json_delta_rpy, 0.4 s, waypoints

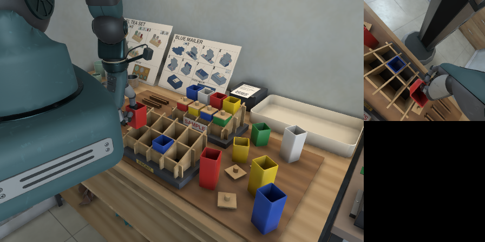R 350 244 151, 61 15 -78, -76 -15 -63, 0, tips 19 58 116, 24 67 100, 3 70 106. Base. Camera 19 -326 498, 57 64 -51, 75 -67 0

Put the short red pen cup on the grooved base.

{"arm": {"position": {"x": -0.5, "y": -2.0, "z": -4.2}, "rotation": {"roll": -0.1, "pitch": 0.2, "yaw": -0.1}, "thumb": {"thumb_x": 1.3, "thumb_y": 7.4, "thumb_z": -4.7}, "index": {"index_x": -0.2, "index_y": -1.3, "index_z": 0.0}, "middle": {"middle_x": 0.1, "middle_y": -1.2, "middle_z": 0.0}}}
